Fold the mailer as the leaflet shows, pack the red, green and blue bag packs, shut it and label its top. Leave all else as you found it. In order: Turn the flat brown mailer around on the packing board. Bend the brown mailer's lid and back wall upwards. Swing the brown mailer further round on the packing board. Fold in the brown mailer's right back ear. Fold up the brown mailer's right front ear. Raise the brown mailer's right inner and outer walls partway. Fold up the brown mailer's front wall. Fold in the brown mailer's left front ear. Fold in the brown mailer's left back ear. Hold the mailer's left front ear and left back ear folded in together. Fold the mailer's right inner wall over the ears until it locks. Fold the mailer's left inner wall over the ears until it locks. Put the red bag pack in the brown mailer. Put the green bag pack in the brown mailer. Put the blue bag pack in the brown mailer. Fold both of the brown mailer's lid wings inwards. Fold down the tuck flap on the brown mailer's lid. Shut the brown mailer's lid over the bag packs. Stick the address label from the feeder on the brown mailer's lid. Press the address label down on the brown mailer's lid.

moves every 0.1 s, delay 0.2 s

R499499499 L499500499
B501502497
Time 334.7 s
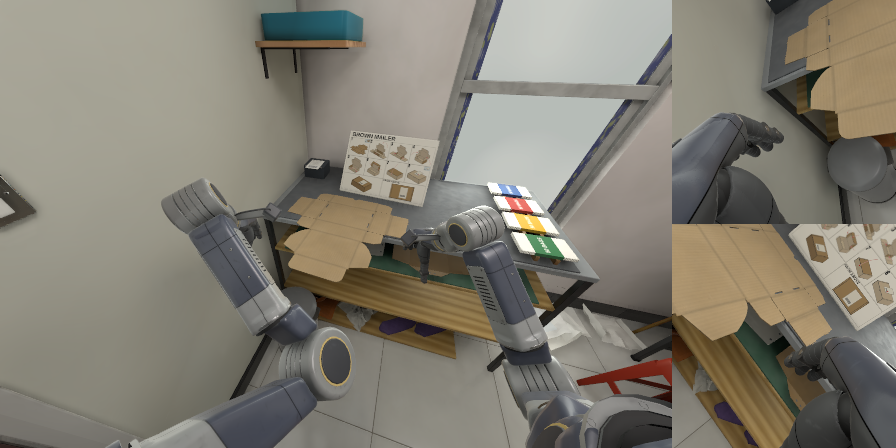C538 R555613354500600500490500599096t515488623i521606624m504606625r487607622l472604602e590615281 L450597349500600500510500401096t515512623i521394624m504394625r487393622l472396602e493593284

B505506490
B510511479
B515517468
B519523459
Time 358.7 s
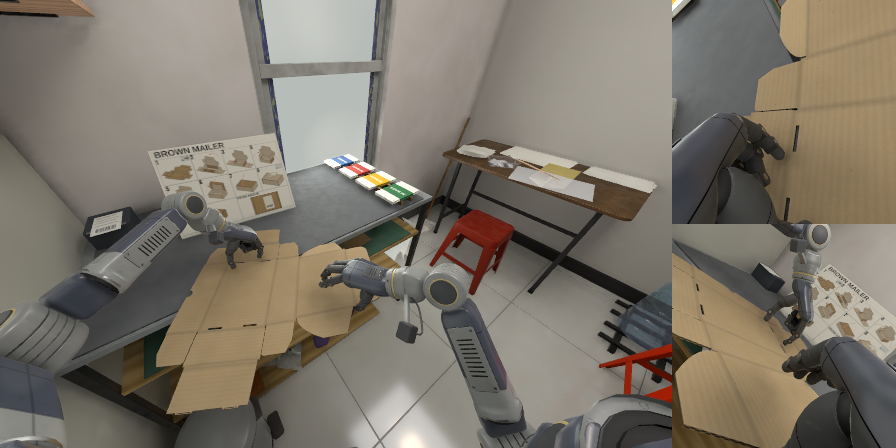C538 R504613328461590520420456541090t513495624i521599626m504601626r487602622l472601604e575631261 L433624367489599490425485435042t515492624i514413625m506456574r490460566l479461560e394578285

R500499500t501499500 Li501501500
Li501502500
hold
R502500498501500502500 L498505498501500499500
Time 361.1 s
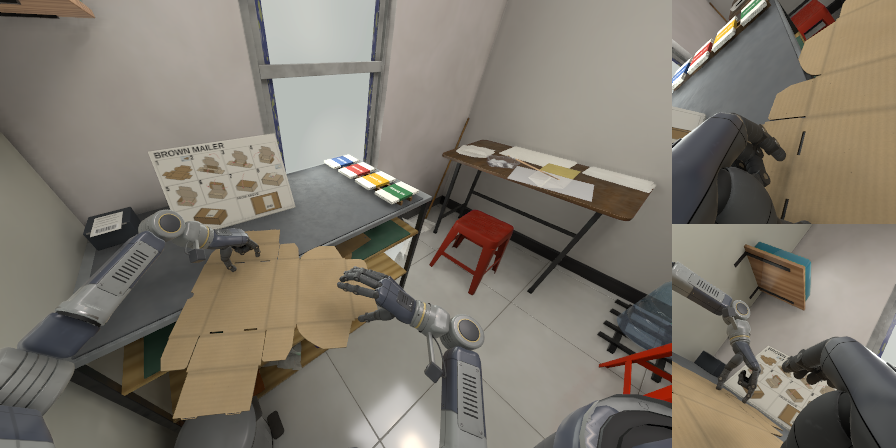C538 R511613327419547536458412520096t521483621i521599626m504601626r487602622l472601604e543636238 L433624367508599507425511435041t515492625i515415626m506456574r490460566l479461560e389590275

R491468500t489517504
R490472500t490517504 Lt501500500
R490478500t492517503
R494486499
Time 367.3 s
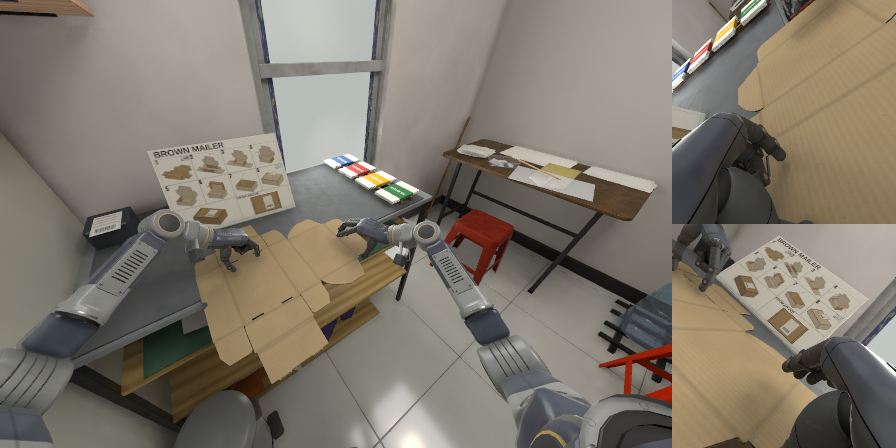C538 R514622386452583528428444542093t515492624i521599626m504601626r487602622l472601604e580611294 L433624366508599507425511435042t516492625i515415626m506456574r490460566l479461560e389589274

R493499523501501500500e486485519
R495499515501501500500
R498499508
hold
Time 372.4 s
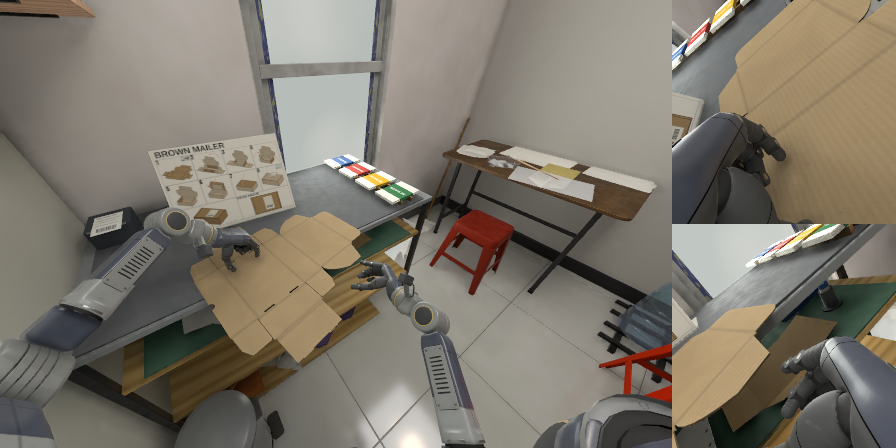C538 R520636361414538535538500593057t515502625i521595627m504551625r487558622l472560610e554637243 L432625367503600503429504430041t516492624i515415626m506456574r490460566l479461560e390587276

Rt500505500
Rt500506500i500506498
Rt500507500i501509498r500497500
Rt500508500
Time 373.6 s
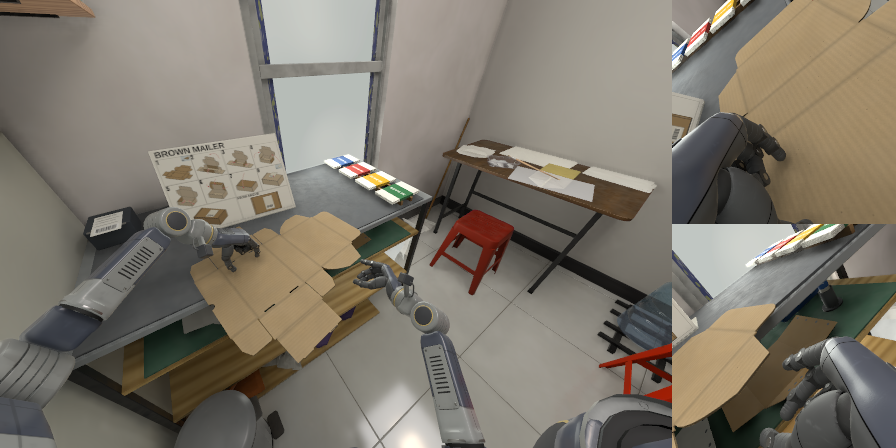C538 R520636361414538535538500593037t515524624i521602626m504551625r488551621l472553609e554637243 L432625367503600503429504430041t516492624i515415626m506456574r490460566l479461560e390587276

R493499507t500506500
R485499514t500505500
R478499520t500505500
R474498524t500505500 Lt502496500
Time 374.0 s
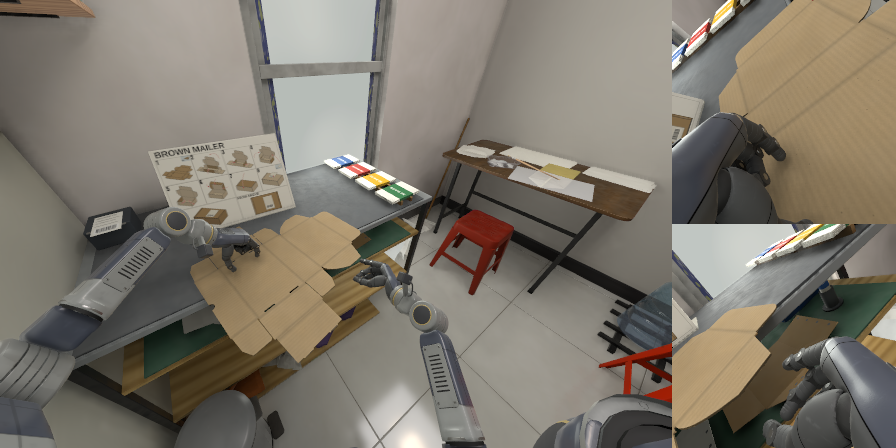C538 R517636364414538535538500593030t515531625i521602625m504551625r488551621l472553609e558636247 L432625368503600503429505430041t516491625i515415626m506456574r490460566l479461560e390587277

R474493525502500498500t500505500
R477487522505500496500t500505500
R483478514509500492500t500505500e505495523 Lt502496500
R488470507512500488500t500505500e502496516
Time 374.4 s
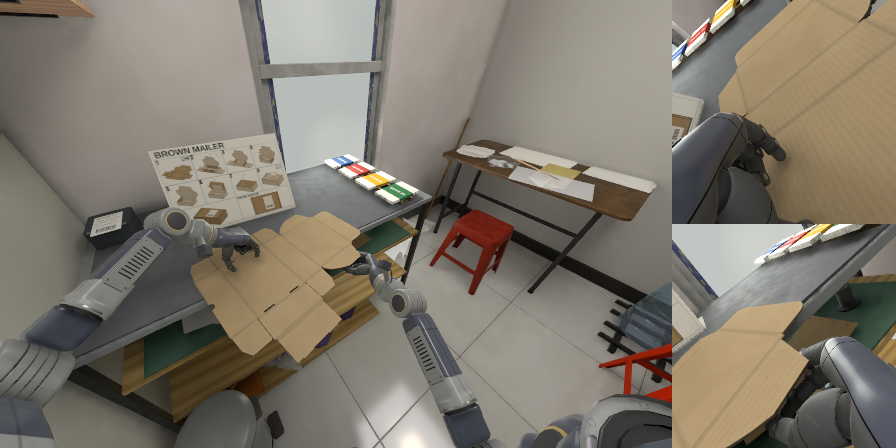C538 R507634374415539535537497593024t515537625i521602625m504551625r488551621l472553609e565634260 L432625367503600503429504430041t516492624i515415626m506456574r490460566l479461560e390587276

R487463503511498489500t500507497i500497501m500498499r500516501l499513501
R482460502508496491500t502518492i500490503m500495498r500520500l500520500
R479461499505493494500t504527486i499483503m500492496
R477462496503490496500t503525486i499485502m501492495
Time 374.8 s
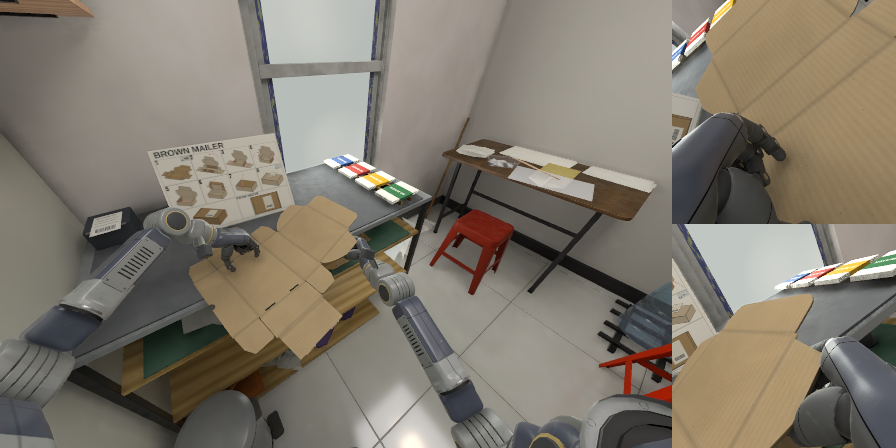C538 R501620378420544540534478592017t515544623i521601626m504550625r487559622l472560610e566631269 L432625367503600503429504430041t515492624i515415626m506456574r490460566l479461560e389587276

R475464494501488496500t502514492i500490501m501494497
R472467493500487495500t501504498m500498499e512477537
R469471490499486494500t500500501
R467475487499487494500
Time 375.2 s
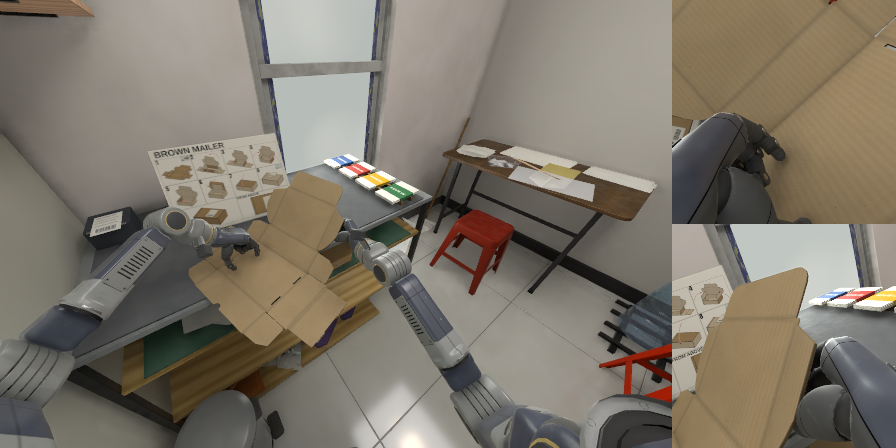C538 R491605376418548529518473595000t518567612i520583629m505544622r488570621l472573609e571624283 L432625368503600504429505430039t515489624i515414626m506456574r490460566l479461560e390587276

R466479482500491495500t500501500r500499500l500499500 Lt503499501
R467484476502494495500t500502499i500499500 Lt503500501
R468489472502496495500
R469494472502498496500t500498501i500501500m500498500e486498507
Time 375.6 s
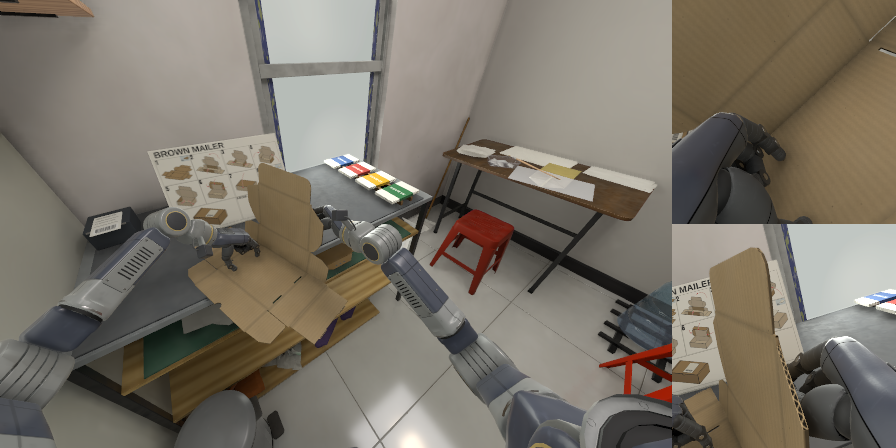C538 R477595369418555515499473596000t518567613i521583629m504543621r488570621l472572609e569617293 L432625367503600503429505430038t516489624i515414626m506456574r490460566l479461560e390587276

R474498477502499497500t499492505i500506500m500499501 Lt502502501
R481501483501499498500t498487507i500510499m500501501 Lt502502500
R490502491t498485507i500511498m500503501 Lt502503500
R497501497500499500500t498486506i500509498m500503502
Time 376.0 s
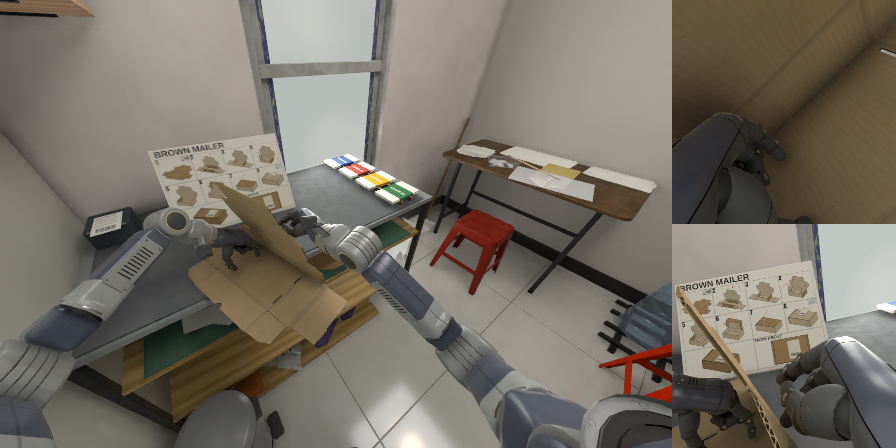C538 R465593358421559514495470595000t518563615i521586629m504543623r488570621l472572609e563616295 L432625367503600503429505430038t516489625i515414626m506456574r490460566l479461560e390587276

Rt499491504 Lt502503500
Lt502504501
Rt499494502i500506498m500502501
hold
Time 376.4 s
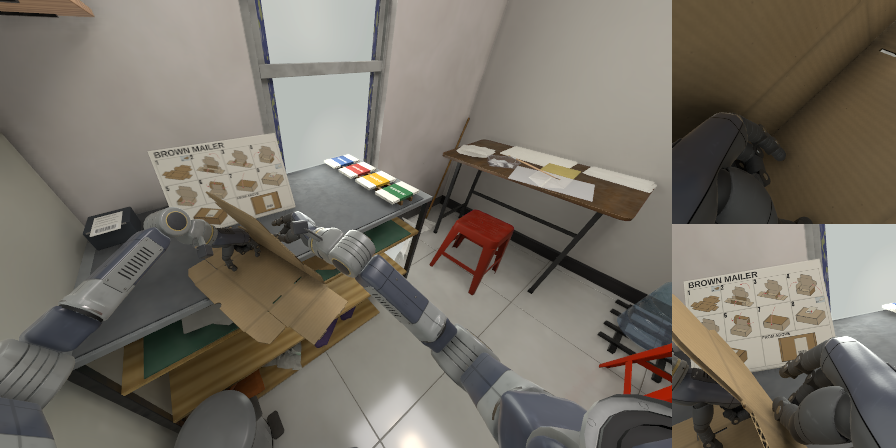C538 R463593357421560514494470595005t517550621i521594627m504545624r488570621l472572609e563617295 L432625367504600503429505430039t516490624i515414626m506456574r490460566l479461560e390587276

Lt502504500
R503500508500499500500t498488504m499509503r500504501l500504501 Lt502505500
R508500519499496501500t497468506i500506498m499531505r500516502l499515500
R516501533499494502500t498455504m498548502r500521502l499524497
R522502543498492503500t500458500m501543498r500525499l500523494 Lt502506500
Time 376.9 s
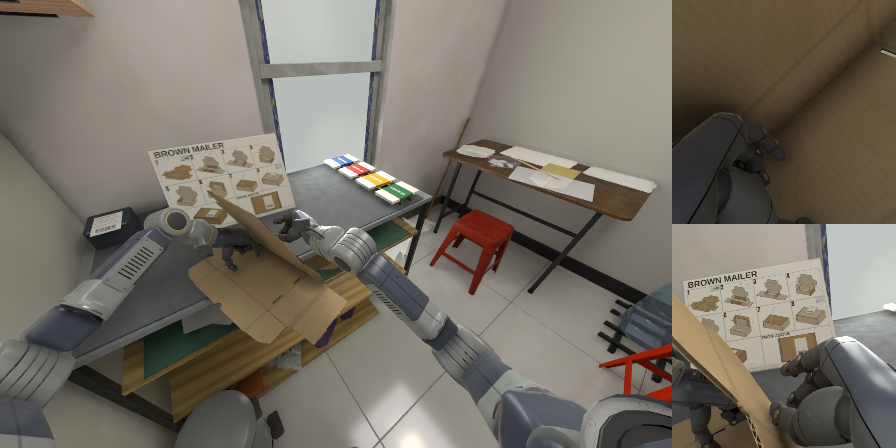C538 R465593360420559511491470595023t516538625i520595627m503557628r488575623l472578610e565615297 L432625368504600504429505430039t516490624i515414626m506456574r490460566l479461560e390587276

R528506545498496504500t500461494i501505498e519482510
R533512541498502505500t500471493m501510497r500510498 Lt502506500
R536521531498509506500t500479494 L499508497t502506500
R538527522499514507500t501489496
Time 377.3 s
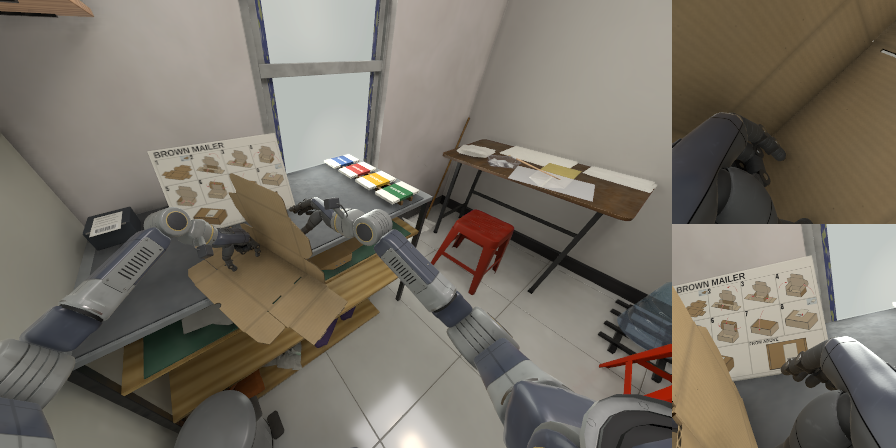C538 R477596378417555505488472595094t515489623i521596627m504600626r488600622l472598605e572609300 L432625367504600503429505430040t516491624i515414626m506456574r490460566l479461560e390587276

R540530509499515506500t501496498m500501500
R542529498499513505500t501501500
R544522487500509503500t500509503e511524461 Lt502506500
R545513477500505501500t500511504e514519460
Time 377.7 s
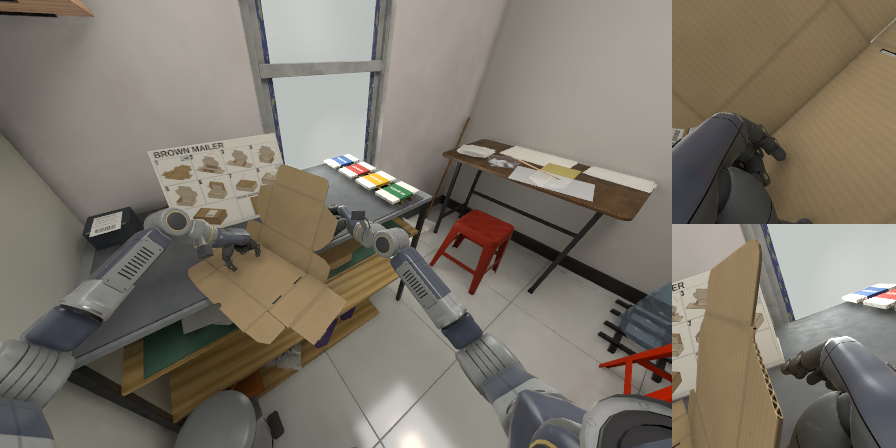C538 R494608384414547521510474596096t516480620i521596627m504601625r488601622l472599605e574620286 L432625367504600504429505430040t516491624i515414626m506456574r490460566l479461560e390587276

R545507471t500509503
R543505469500500499500t500506502
R530502466503496497500
R513499463506491494500
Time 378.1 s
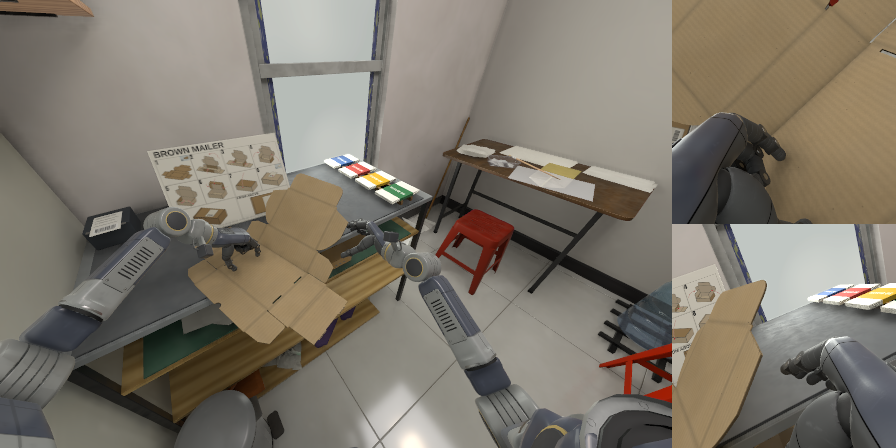C538 R514612373415546526515474595093t515491624i521596627m504601625r488601622l472599605e578628268 L432625367504600504429505430040t515491624i515414626m506456574r490460566l479461560e390587276

R495497465508487492500
R481496471510485491500 Lt502507500
R474496475510484491500e506497502
R473496476510484491500
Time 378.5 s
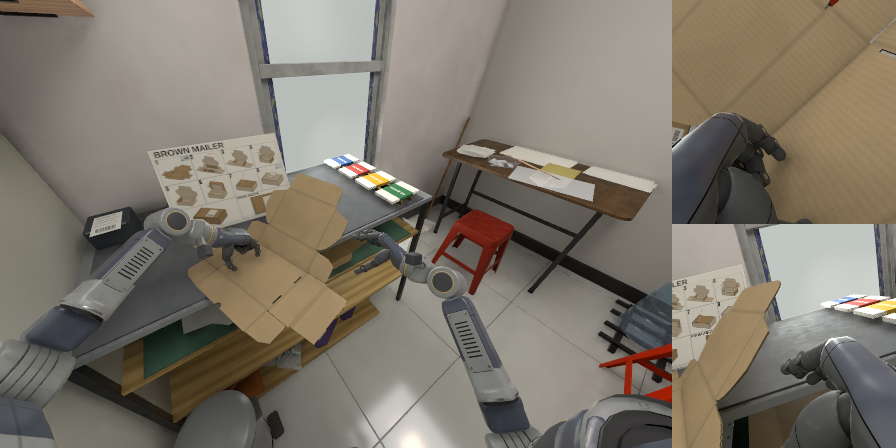C538 R514611359417552519497462592091t515493624i521596627m504601625r488601622l472599605e577631259 L432625368504600504429505430040t515491624i515414626m506456574r490460566l479461560e390587276

R474496477510485492500
R474495476510485492500
R474495476509486491500
R474495477509486492500
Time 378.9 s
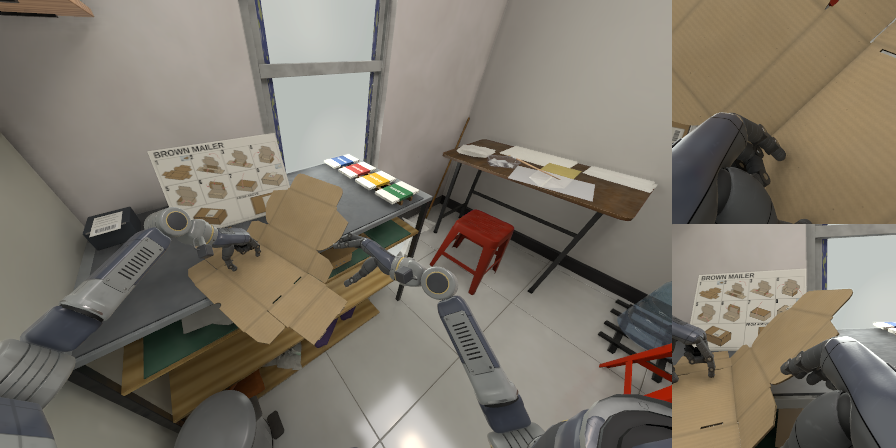C538 R502610347422562508468450580091t515493624i521596627m504601625r488601622l472599605e579630261 L432625368504600504429505430040t515491624i515414626m506456574r490460566l479461560e390587276

R474495476510485492500e508492515
R474495476510485492500e509491517
R474495476510486492500e506490520
R474496476510486492500
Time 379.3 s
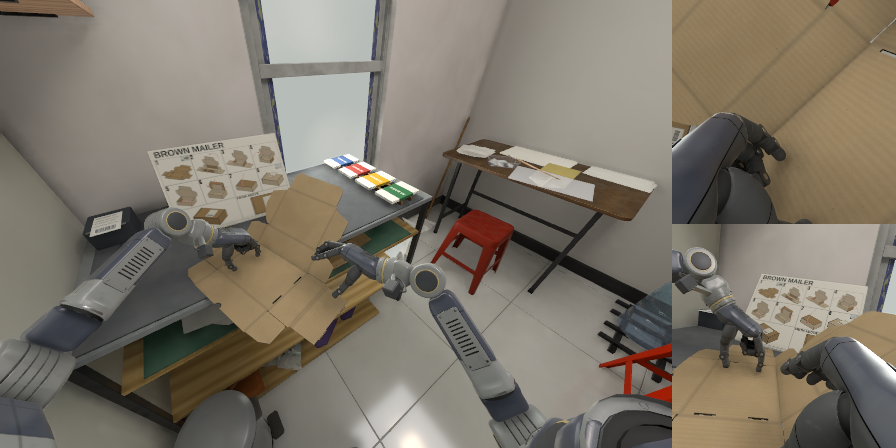C538 R492608338429570502448445565091t515493624i521596627m504601625r488601622l472599605e582626267 L432625368504600504429505430041t515491624i515414626m506456574r490460566l479461560e390587276

R474496477510486492500
R473495476510486492500
R473495476510486492500 L499508496501502499500
R474496476509486492500 L500508496500505499500t502506501
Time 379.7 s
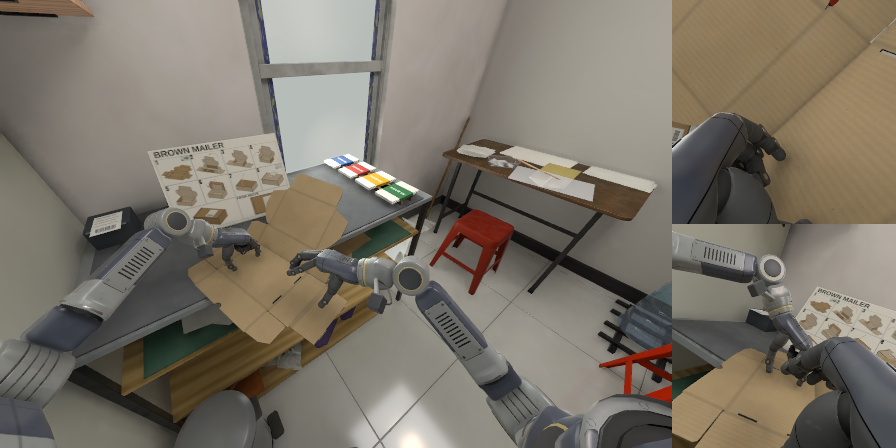C538 R481607328438578499429444543091t515493624i521596627m504601625r488601622l472599605e583622277 L432625368504600504429505430041t515491624i515414626m506456574r490460566l479461560e390587276

R474497476509486492500 L500507496498505501500
R474498475510486492500e491480532 L500507497497503503500
R474505474510485492500 L500505498495501506500e502488509
R474515473509485493500 L501502499492500508500
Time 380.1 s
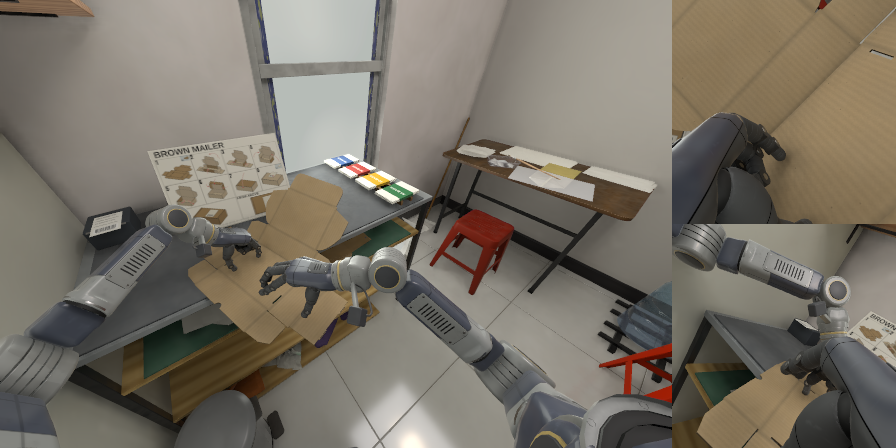C538 R470606317449586499415450519091t515493624i521596627m504601625r488601622l472599605e581614290 L433625367501600501425501434042t516492625i515414626m506456574r490460566l479461560e391586278

R479522478506489495500 L501501500494499507500t499499500i500501500
R488525485503494498500 L500503499497500504500t498496500
R495518492501497500500
R499507497 L499504498i500502500
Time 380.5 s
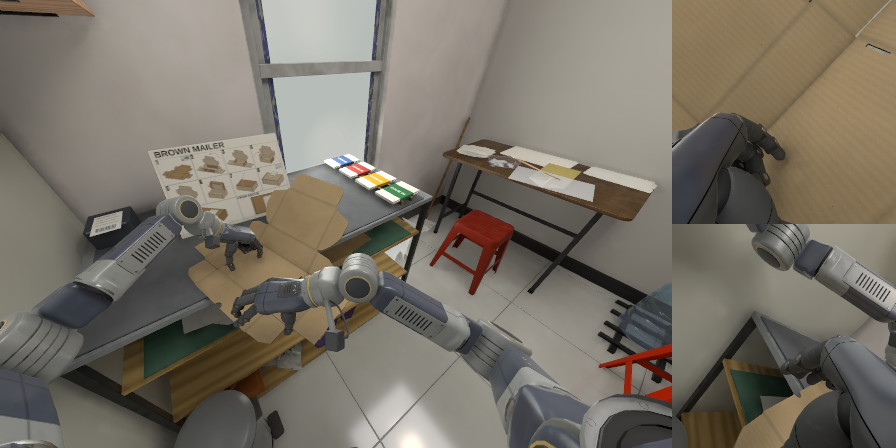C538 R462615308456590499410456499091t515493624i521596627m504601625r488601622l472599605e575613295 L433625367493600494425491434045t516495625i515414625m506456574r490460566l479461560e392580282

R500501499500500500500 Li500502500
hold
R500500499 Li500502500
R501506501
R503513504500501500500
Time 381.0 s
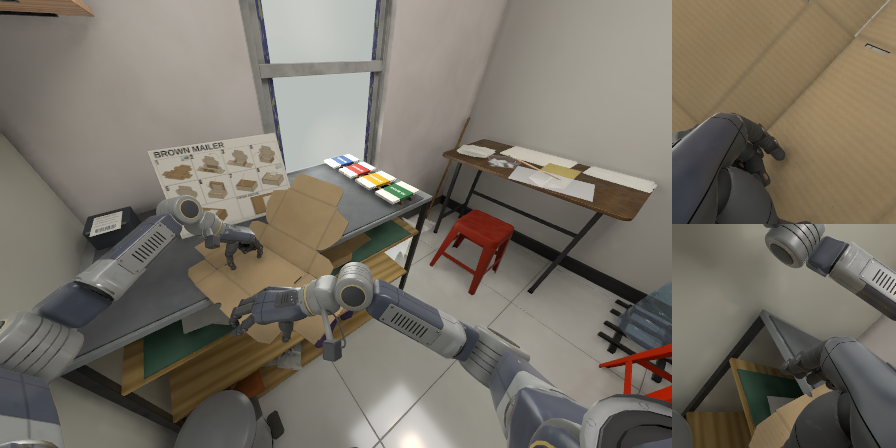C538 R461617308456590499410456498091t515493624i521596627m504601625r488601622l472599605e575614294 L433625367493600494425491435042t515493625i515414625m506456574r490460566l479461560e392581282

R505515508500502500500
R507513511500503500500 Li500502501
R511508512500504500500
R514503513500506500500e510501493 Li500503501
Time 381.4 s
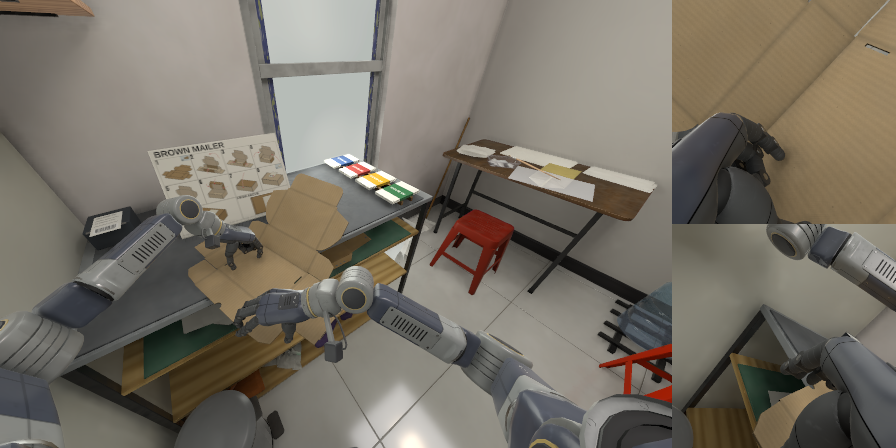C538 R463622310456590500410456500091t515493624i521596627m504601625r488601622l472599605e577617290 L433625367493600494425491435042t515493625i515414625m506456574r490460566l479461560e392581282

R517500515500507500500
R522499519500508500500t499499500
R526500523500509500500 Li501503500
R529500528500511499500
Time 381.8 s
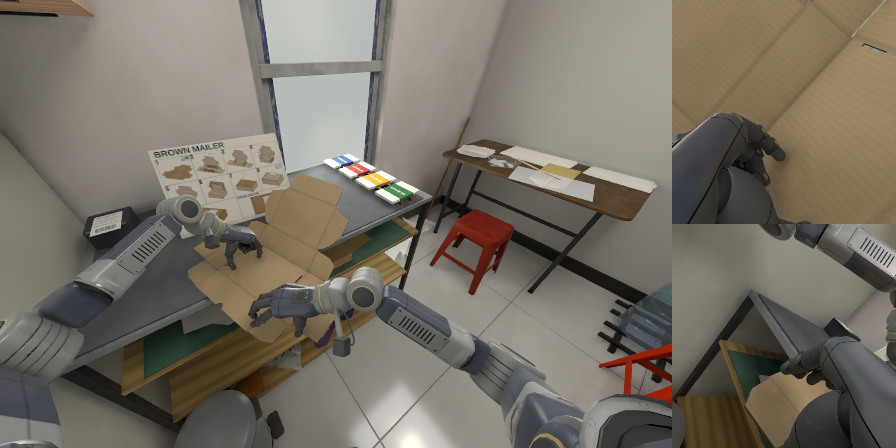C538 R469623317456590504411456508090t517494625i521596627m504601625r488601622l472599605e581618285 L433624367494600494425491435042t515492625i514414626m506456574r490460566l479461560e392581282

R530500532500512499500t498498499
R529499533501512500500t497498499
R527500535501512500500e509497496
R525500536500511500500e508494501 Li501503500
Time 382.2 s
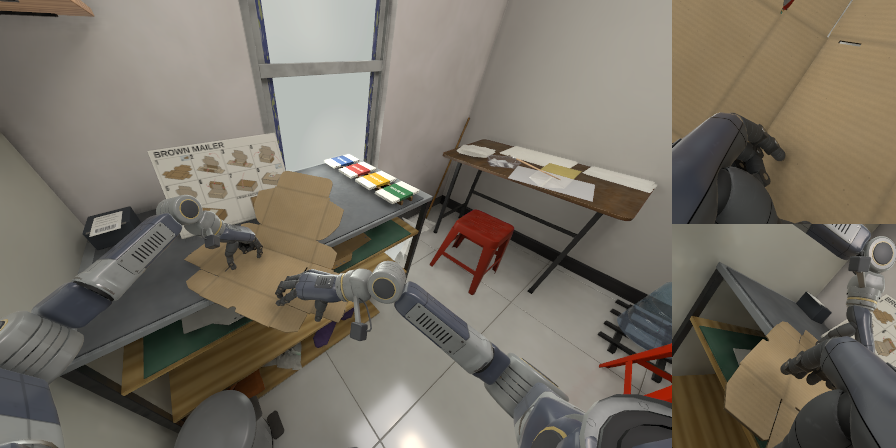C538 R482623330458590511413456524090t516493625i521596627m504601625r488601622l472599605e586619280 L433624367493600494425491434042t515492625i515414626m506456574r490460566l479461560e392581282

R523499538500511500500
R520499538500510500500
R517500539500509499500t497499500
R516500540501508499500 Li501504500
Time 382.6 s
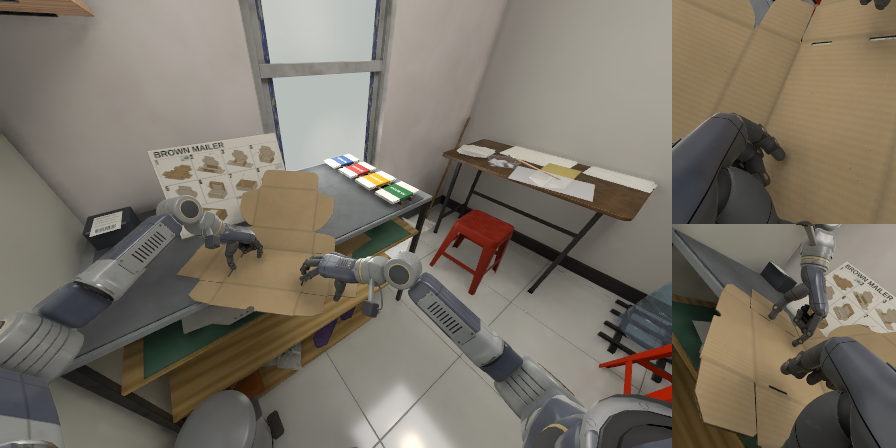C538 R492623346460590518419456538092t516492624i521596627m504601625r488601622l472599605e588617281 L433625367493600494425491434042t515492625i515414625m506456574r490460566l479461560e392581282

R513499537501506500500
R509499533501505500500t497501500e499489515 Li501504500
R506499525501504500500t497502500
R504500517
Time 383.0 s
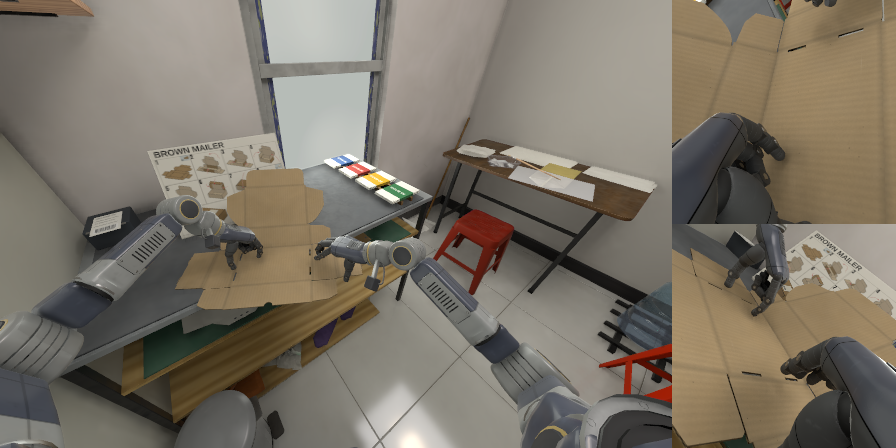C538 R499623363462590522423456547093t515491624i521596627m504601625r488601622l472599605e588612287 L433625367493600494425491434042t515492625i515414625m506456574r490460566l479461560e392581282

R501499509500501500500 Li501504501
Rt499501500
hold
R500500499t499502501
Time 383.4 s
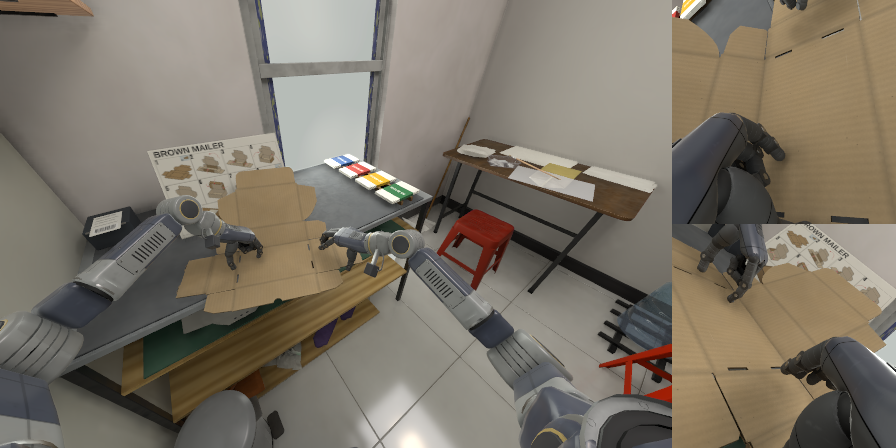C538 R500623370463590523425456549092t514491624i521596627m504601625r488601622l472599605e587611290 L433625367493600494425491434042t515492625i515415625m506456574r490460566l479461560e392581282

hold
R501500503t500502501
R502500509500501500500
R502499517501502500500 Li501503500
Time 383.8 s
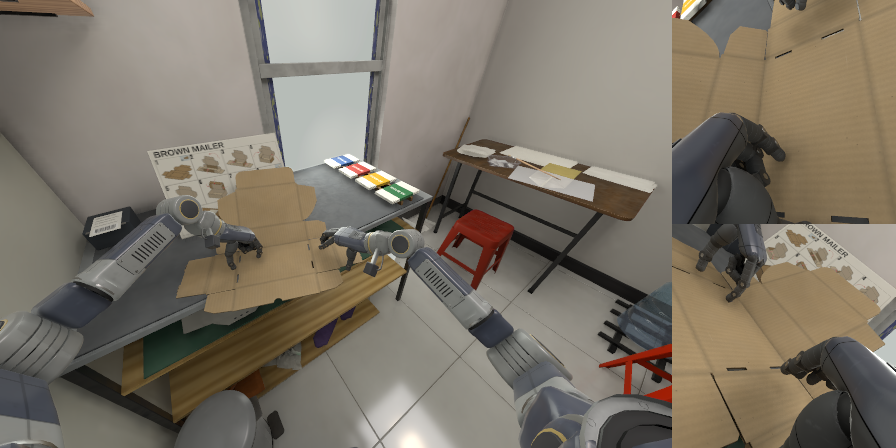C538 R501623370463590523425456549092t514492624i521596627m504601625r488601622l472599605e587610290 L433624367493600494425491434042t515492625i515415626m506456574r490460566l479461560e392581282

R502499522501502500500t499502500
R501500528500502500500
R499500533500502500500
R498499532500502500500e486485521
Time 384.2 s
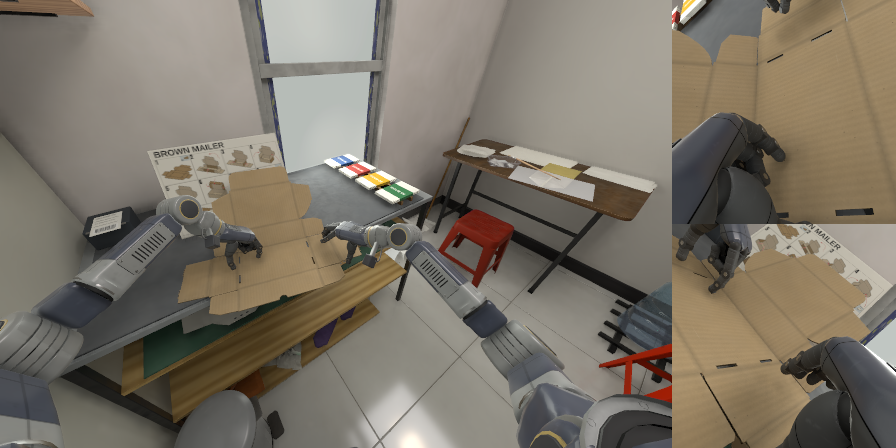C538 R501623382464590525426456552091t515493624i521597627m504601625r488601622l472599605e584608295 L433625367493600494425491434041t515492625i515415625m506456574r490460566l479461560e392581282

R498499528e487486518 Li501502500
R498499521501501500500e488490514
R497499514 Li502501501
R498499507
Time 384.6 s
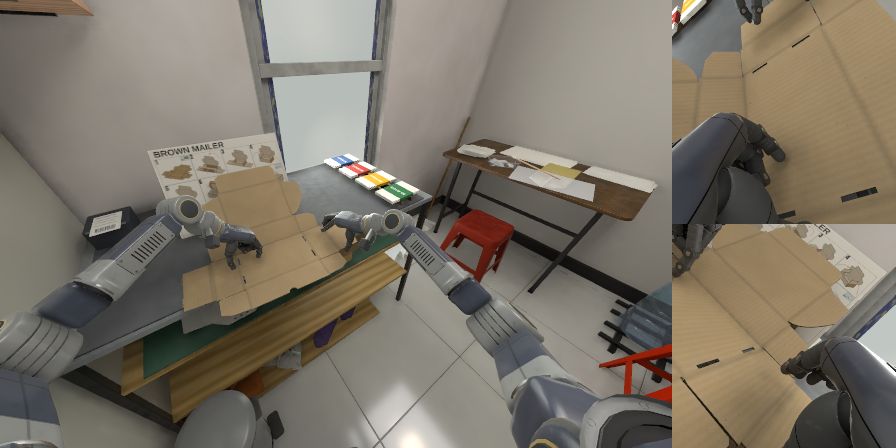C538 R501623392464590525427457553091t515493624i521597627m504601625r488601622l472599605e578602302 L433624367493600494425491434041t515492625i515416625m506456574r490460566l479461560e392580282

hold
Rt498502501
hold
Rt499503501i500506498m500498500r500498500l500498501 L500504497498500501500
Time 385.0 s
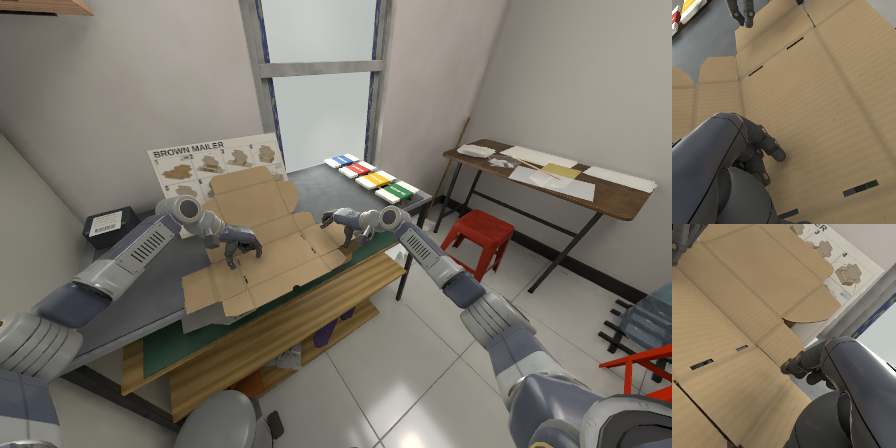C538 R500623394465590526427456553092t515492624i521597627m504601625r488601622l472599605e577601304 L433624367493600494425491434042t515492625i515415626m506456574r490460566l479461560e392580282

R500500502t500501500i500498498m500490500r500490500l500491504
R500499504t501500500i500495498m500488500r500488500l500489504
R501492501i500493499m500488500r500488500l500489503
R503481495t499500500i500491499m500488500r500488500l500489501 L500503497i502501500
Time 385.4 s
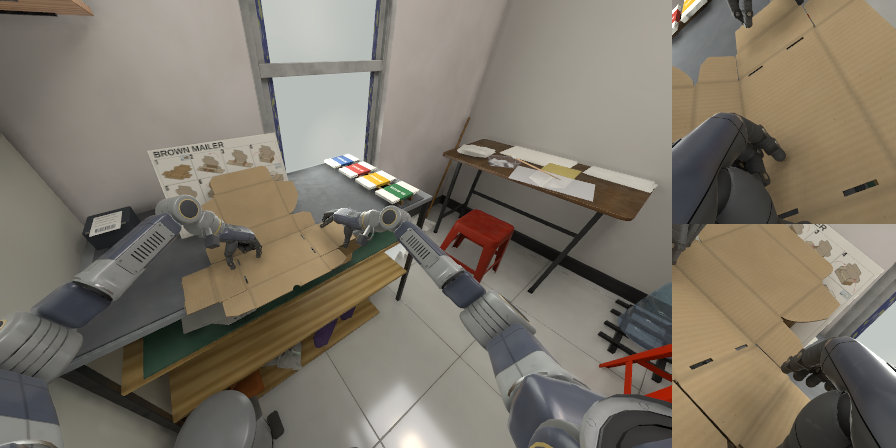C538 R500623395465590526427456553087t516491624i521594626m504593625r488592622l472591608e576601304 L433624367493600494426491434042t515492625i515415626m506456574r490460566l479461560e392580282

R504475491i500488500m500488500r500488500l500490500 L502488494
R505474490i500488500m500489500r500494500l500497500 L506468490
R515469493501502504500i500495500m500495500r500495500l500497500e514493497 L517465489503501502500i499499500
R529464497502504509500i500495500m500497500r500497500 L530481488507502503500
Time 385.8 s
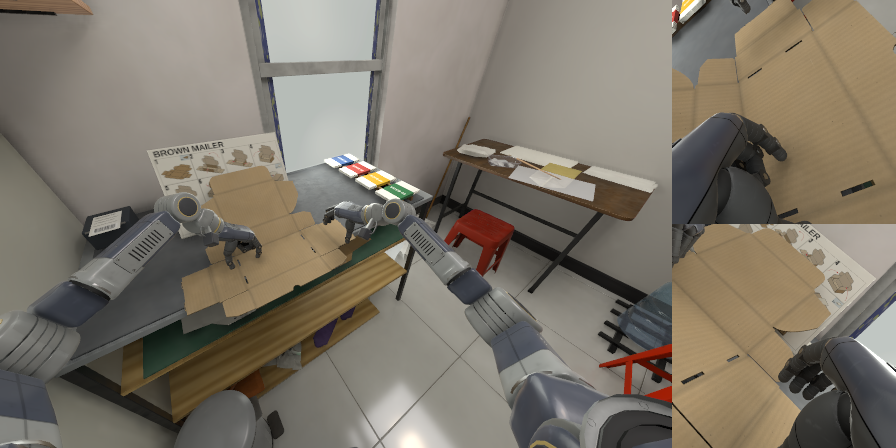C538 R502614393465590526427456553073t515491624i521581625m504578625r488579622l472579610e580598304 L434618365493599493425490434041t515492625i517416626m506456574r490460566l479461560e391578281

R538463500502506511500t500506502i500498500r500497500 L537493489508502503500e499499499
R539463501502506512500t500502500i500499500r500499500l500501500 L539496490509502503500e501498502
R526474501502504509500t500509500i500498500l500500499 L538497491509502504500e503498504
R510489499t500510499 L537497491509502503500e505497507
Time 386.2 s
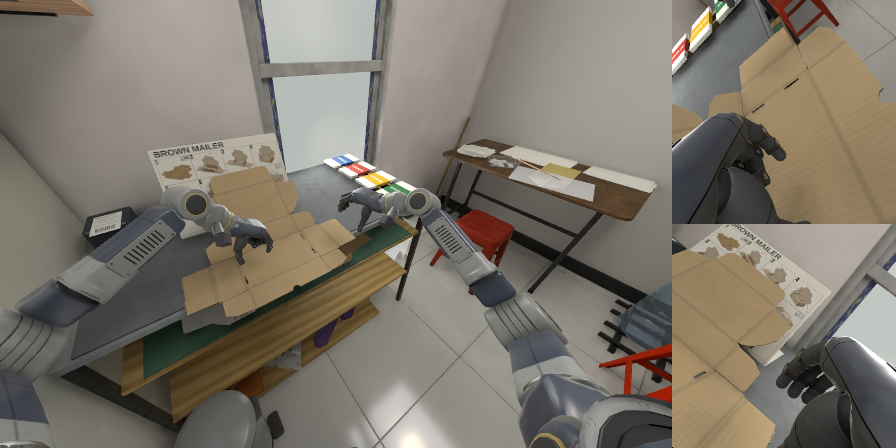C538 R515598393454583532439444557067t515495625i521577625m504575625r488576622l472578610e588598299 L448613361488599505424494435042t515492625i516415626m506456574r490460566l479461560e390576281

Rt500511500l500499500 L526497493506502502500e504500505
Rt500511500 L510498496503501501500e503501503
Rt500513500
Rt500508500i500499500
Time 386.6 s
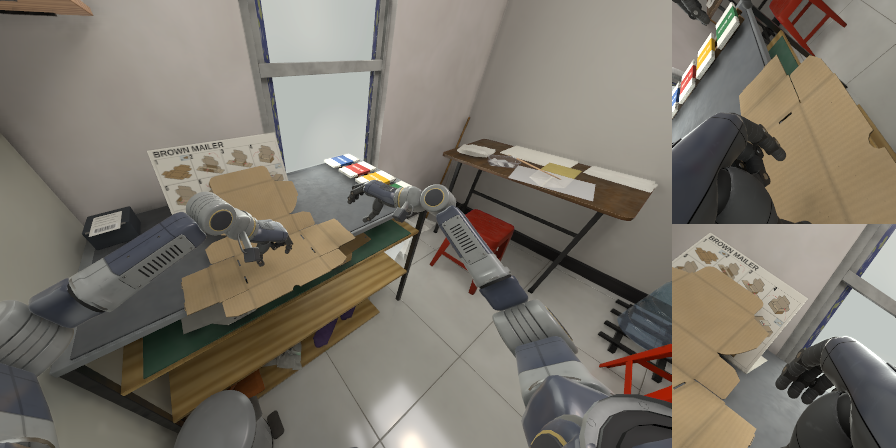C538 R518595393452581533442442557054t515507625i521575625m504575625r488576622l472578609e589599298 L459612359485598514423497437042t515492625i516415626m506456574r490460566l479461560e391575283

Rt500512499i500493499m500496499
Rt500504500i500499500m501500500
Ri500502500m500501500
R500499498 L499500500
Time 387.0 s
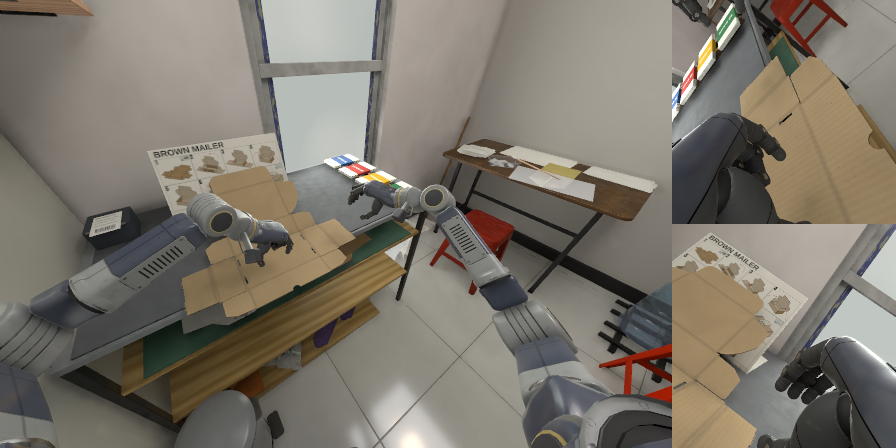C538 R518595393452581533442442557038t515519624i521571625m504573625r488576622l472577609e589599298 L459612359485598514423497437042t515492625i516415626m506456574r490460566l479461560e391576283

hold
hold
hold
B502497506
B508490518
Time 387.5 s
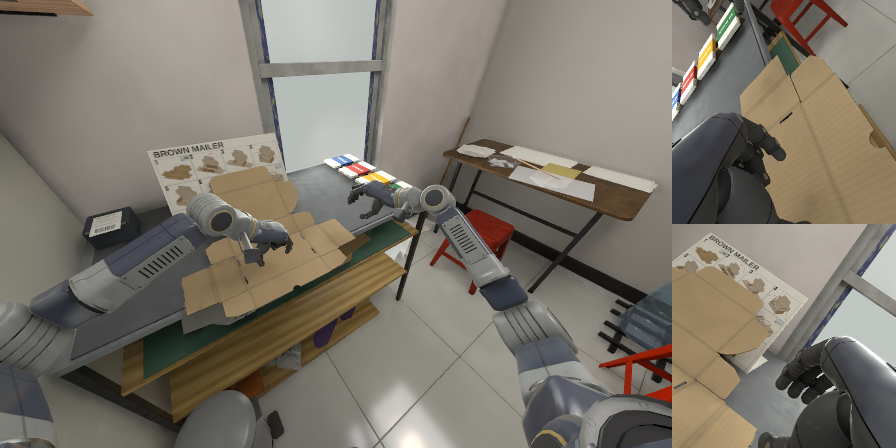C538 R518595393452581533442442557042t515518625i521575625m504575625r488576622l472577609e589599298 L459612359485598514423497437042t515492625i516415626m506456574r490460566l479461560e391576283

B516481535
B523473549
B528468560
B532464566
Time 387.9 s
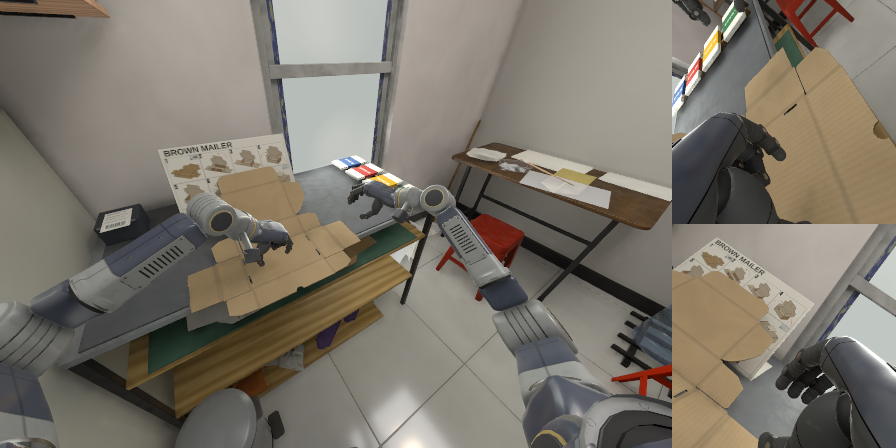C538 R518595393452581533442442557042t515518625i521575625m504575625r488576622l472577609e590599303 L459612360485598515423498437042t515492625i516415626m506456574r490460566l479461560e393576283

B533464568
B531465566
B527469559
B522474548
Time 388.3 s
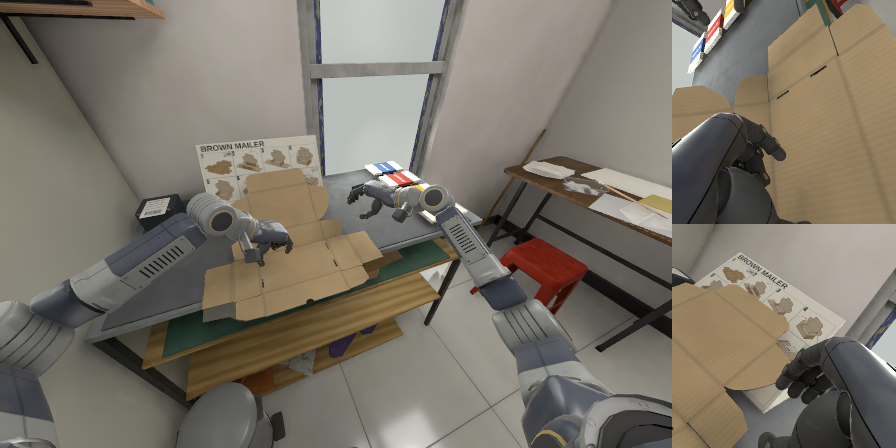C538 R518595393452581533442442557042t515518625i521575625m504575625r488576622l472577609e589599298 L459612359485598514423497437042t515492625i516415626m506456574r490460566l479461560e391576282

B516482535
B509490519
hold
hold
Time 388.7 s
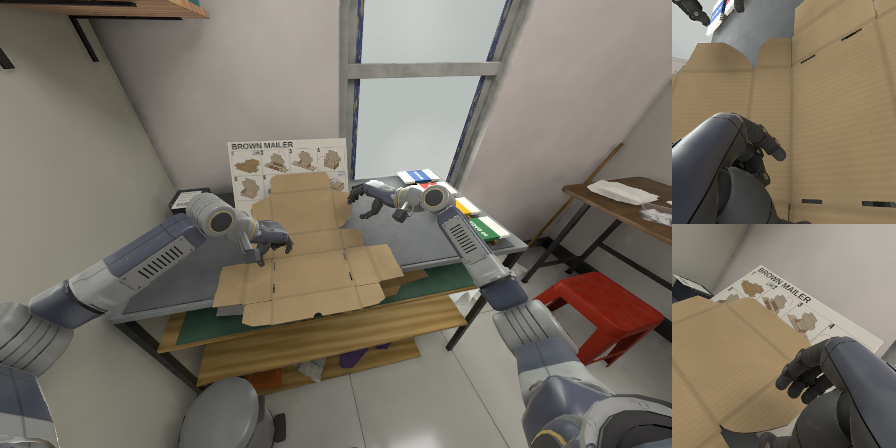C538 R518595392452581533442442557042t515518625i521575625m504575625r488576622l472577609e589599298 L458612358485598514423497437042t515492625i516415626m506456574r490460566l479461560e391576282

hold
hold
hold
hold
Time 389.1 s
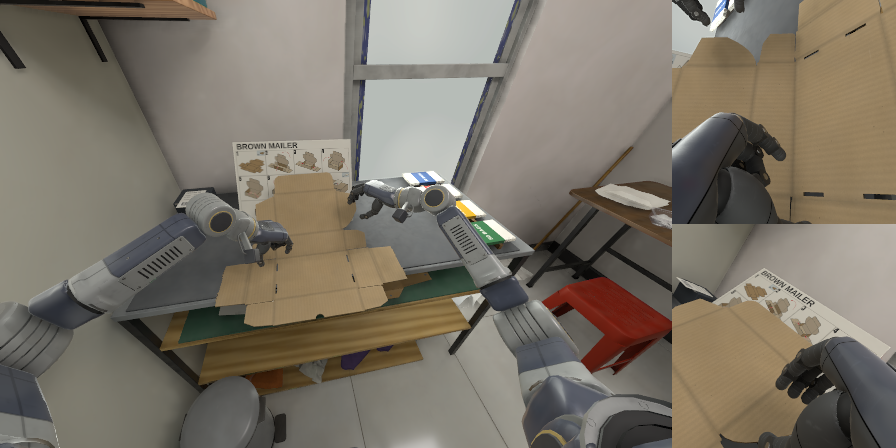C538 R518595393452581533442442557042t515518625i521575625m504575625r488576622l472577609e589599298 L459612359485598514423497437042t515492625i516415626m506456574r490460566l479461560e392576283

hold
L500499498
hold
hold
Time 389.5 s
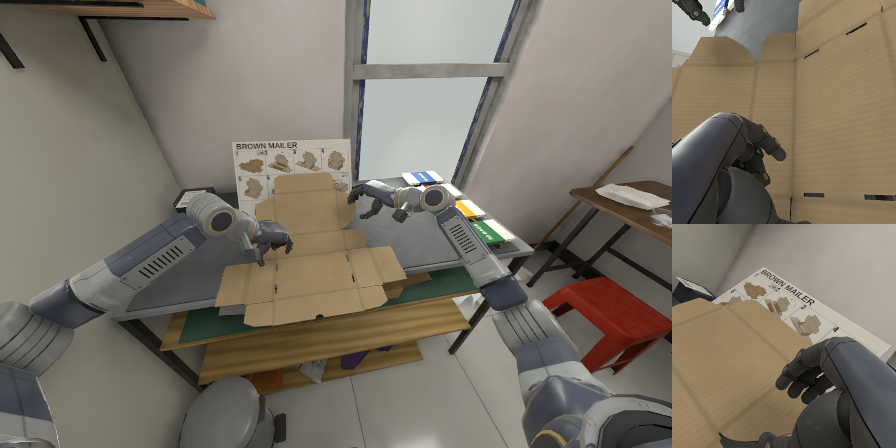C538 R518595393452581533442442557042t515518625i521575625m504575625r488576622l472577609e589599298 L459612359485598514423497437042t515492625i516415626m506456574r490460566l479461560e391576283

Le503508501
Le509523502
Le513531502
Le517532503
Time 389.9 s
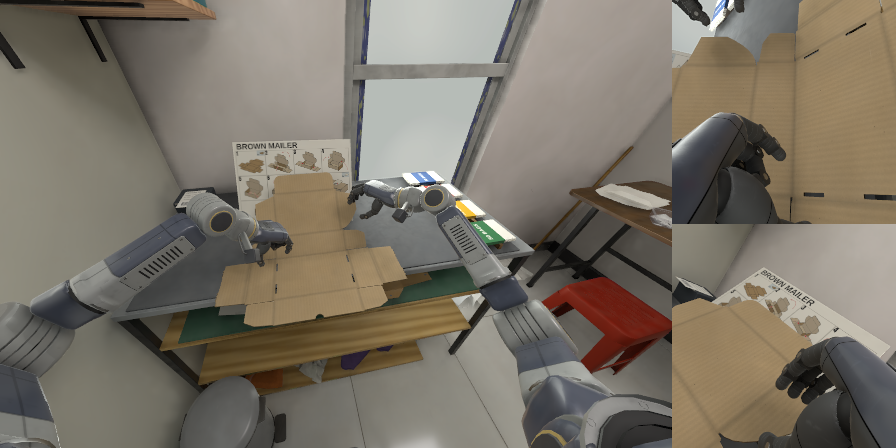C538 R518595393452581533442442557042t515518625i521575625m504575625r488576622l472577609e589599298 L459612359485598514423497437042t515492625i516415626m506456574r490460566l479461560e393580283

Le518530503
Le520529503
Le519524502
hold
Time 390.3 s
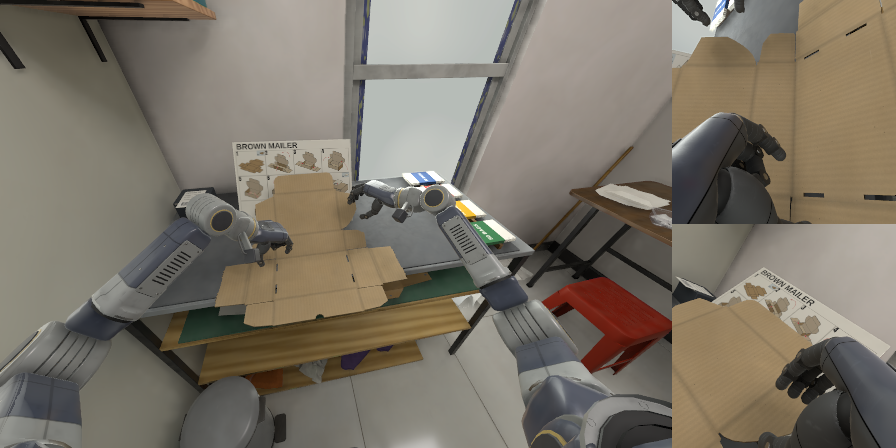C538 R518595393452581533442442557042t515518625i521575625m504575625r488576622l472577609e589599298 L459612359485598514423497437042t515492625i516415626m506456574r490460566l479461560e400594283

hold
hold
R505507499501501502500 L511502498502500501500
R511517500501502505500 L524505497503500501500
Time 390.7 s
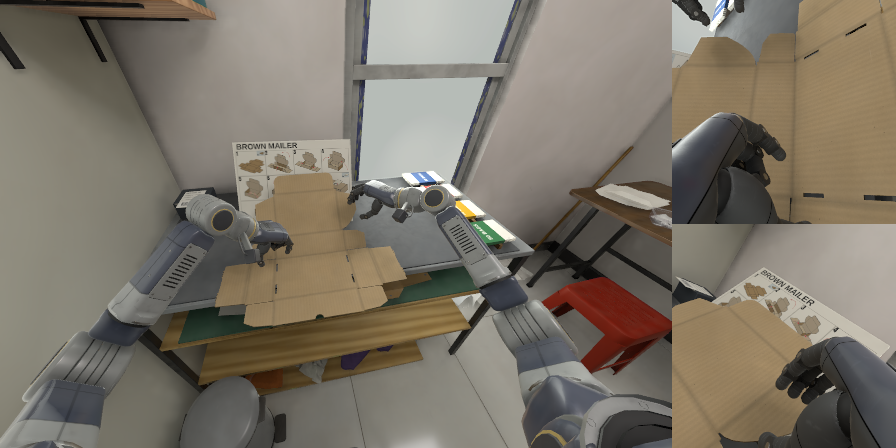C538 R518595393452581533442442557042t515518625i521575625m504575625r488576622l472577609e589599298 L459612359485598514423497437042t515492625i516415626m506456574r490460566l479461560e403597283

R518528502502503508500 L535510497504500502500
R523535503502504510500 L539514497505499502500
R520540506502504509500 L527518497504499501500
R514539510502504507500 L511519497
